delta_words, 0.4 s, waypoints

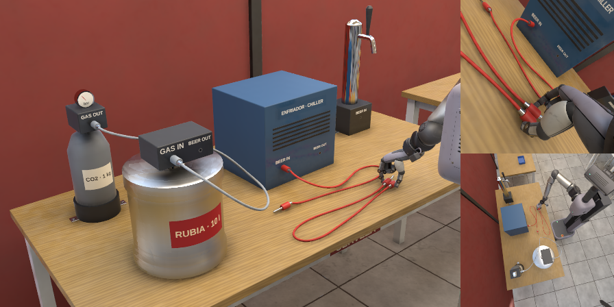R 452 733 1396, -6 100 -6, -73 0 68, 20, tips 13 16 104, 12 60 105, 5 38 53, -9 36 47. Base. Camera 749, -2 41 91, 100 4 0

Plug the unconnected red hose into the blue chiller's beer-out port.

R right 0 open 3t500498500i500502500m500500500r500499500 B500500500
